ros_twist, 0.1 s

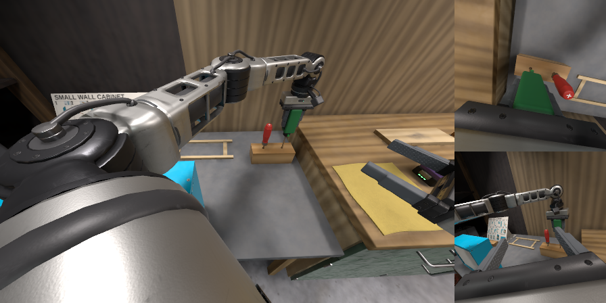R 436 22 343, 13 99 0, 99 -13 1, 96. L 614 293 203, 0 0 -100, -77 63 0, 42. Base. Head 50 44. Camera 93 63 542, 46 55 -70, 77 -64 0

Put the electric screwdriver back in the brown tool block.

right_twist: {linear: {x: 0.000, y: 0.000, z: 0.000}, angular: {x: 0.00, y: 0.00, z: 0.00}}
right_gripper: {position: 0.096}
left_twist: {linear: {x: 0.000, y: 0.002, z: -0.025}, angular: {x: 0.00, y: 0.00, z: 0.00}}
left_gripper: {position: 0.032}
cmd_vel: {linear: {x: 0.000, y: 0.000}, angular: {z: 0.00}}
head: {pan: 0.00, tilt: 0.00}
